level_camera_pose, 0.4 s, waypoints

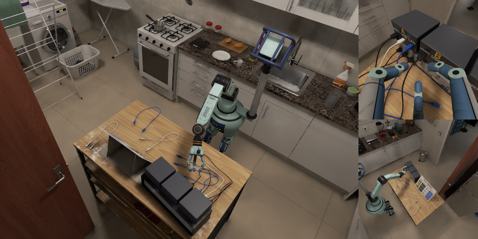R 184 1368 880, -7 60 -80, -87 35 34, 46, tips 0 -31 147, 26 16 146, -27 16 146. Base. Camera 1574, 4 72 69, 100 -6 0
R546842470493560420413535534046t500500500i500500500m500500500 B500500500

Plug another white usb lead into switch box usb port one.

R521847497463576447424507565046
